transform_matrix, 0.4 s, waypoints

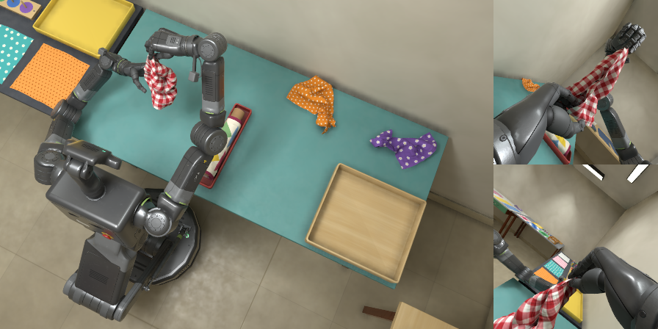R 493 -13 510, -12 57 -81, -17 79 58, 0, tips 14 40 126, 22 49 125, 4 50 127, -13 47 122, -28 49 110. L 472 46 287, -66 -75 8, -74 63 -24, 24, tips 15 -27 124, 21 -66 125, 4 -66 126, -12 -64 122, -28 -66 109. Base. Camera -3 -558 1626, 26 11 -96, 42 -91 1
right matrix: -0.979 -0.166 -0.122 0.493 -0.206 0.794 0.572 -0.013 0.002 0.585 -0.811 0.510; gripper: 0.000; thumb: 0.014 0.040 0.126; index: 0.022 0.049 0.125; middle: 0.004 0.050 0.127; ring: -0.013 0.047 0.122; little: -0.028 0.049 0.110
left matrix: -0.132 -0.740 -0.660 0.472 0.221 0.627 -0.747 0.046 0.966 -0.245 0.081 0.287; gripper: 0.024; thumb: 0.015 -0.027 0.124; index: 0.021 -0.066 0.125; middle: 0.004 -0.066 0.126; ring: -0.012 -0.064 0.122; little: -0.028 -0.066 0.109
base: 0.000 0.000 0.000

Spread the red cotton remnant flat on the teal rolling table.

right matrix: -0.978 -0.166 -0.122 0.493 -0.206 0.794 0.572 -0.013 0.002 0.584 -0.811 0.510; thumb: 0.016 0.056 0.120; index: 0.020 0.042 0.123; middle: 0.004 0.044 0.123; ring: -0.013 0.048 0.122
left matrix: -0.129 -0.743 -0.656 0.472 0.217 0.625 -0.750 0.046 0.968 -0.239 0.080 0.287; gripper: 0.009; thumb: 0.015 -0.034 0.124; index: 0.021 -0.058 0.125; middle: 0.004 -0.056 0.126; ring: -0.012 -0.055 0.122; little: -0.027 -0.058 0.109
